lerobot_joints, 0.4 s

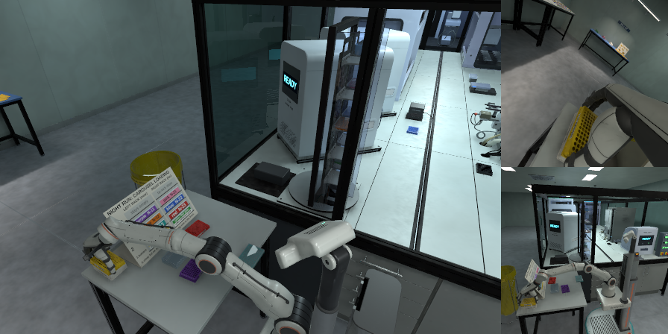R joints -12 47 49 -27 54 5, 888 160 62, 4 -1 -100, 100 -3 4, 119, tips 22 -4 177, 33 136 178, 9 137 178, -14 60 80, -31 59 72. Torso joints 368. Base. Camera -116 588 1094, 43 -73 -53, -87 -50 -1
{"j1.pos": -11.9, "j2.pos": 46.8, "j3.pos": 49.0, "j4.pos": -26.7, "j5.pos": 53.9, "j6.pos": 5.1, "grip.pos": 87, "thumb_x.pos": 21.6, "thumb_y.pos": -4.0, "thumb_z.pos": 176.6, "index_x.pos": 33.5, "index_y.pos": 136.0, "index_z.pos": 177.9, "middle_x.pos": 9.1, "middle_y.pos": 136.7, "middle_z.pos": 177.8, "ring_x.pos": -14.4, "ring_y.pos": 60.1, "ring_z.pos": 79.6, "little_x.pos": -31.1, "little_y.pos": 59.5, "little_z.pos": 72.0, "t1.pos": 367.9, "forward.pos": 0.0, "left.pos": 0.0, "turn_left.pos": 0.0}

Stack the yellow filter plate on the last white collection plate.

{"j1.pos": -12.8, "j2.pos": 50.0, "j3.pos": 43.6, "j4.pos": -30.5, "j5.pos": 59.6, "j6.pos": 2.8, "grip.pos": 76, "thumb_x.pos": 21.9, "thumb_y.pos": 10.0, "thumb_z.pos": 178.1, "index_x.pos": 33.3, "index_y.pos": 128.4, "index_z.pos": 178.8, "middle_x.pos": 9.0, "middle_y.pos": 130.4, "middle_z.pos": 177.8, "ring_x.pos": -14.7, "ring_y.pos": 60.5, "ring_z.pos": 79.4, "little_x.pos": -30.5, "little_y.pos": 59.5, "little_z.pos": 71.8, "t1.pos": 367.9, "forward.pos": 0.1, "left.pos": 0.2, "turn_left.pos": 0.0}
